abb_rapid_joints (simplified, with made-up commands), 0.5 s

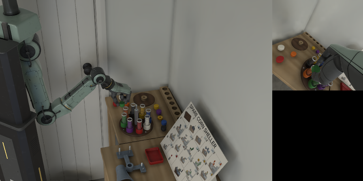R joints 47 -1 131 3 -90 -3, 407 -307 139, 4 -2 -100, 73 -68 4, 13, tips 19 32 148, 21 76 150, 8 53 78, -13 50 69. Torso joints 667. Base. Camera -1024 -1097 1415, 72 36 -59, 45 -89 1
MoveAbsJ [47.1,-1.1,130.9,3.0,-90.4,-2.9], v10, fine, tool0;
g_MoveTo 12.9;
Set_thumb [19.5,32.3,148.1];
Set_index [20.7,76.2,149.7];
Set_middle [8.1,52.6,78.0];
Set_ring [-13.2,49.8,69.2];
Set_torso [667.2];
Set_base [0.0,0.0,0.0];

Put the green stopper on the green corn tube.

MoveAbsJ [55.5,-1.3,129.6,7.1,-90.0,-8.8], v150, fine, tool0;
g_MoveTo 0.0;
Set_thumb [21.2,46.4,144.5];
Set_index [22.7,62.6,145.9];
Set_middle [8.1,53.1,76.4];
Set_ring [-13.7,51.3,67.6];
Set_base [-0.1,0.0,0.0];
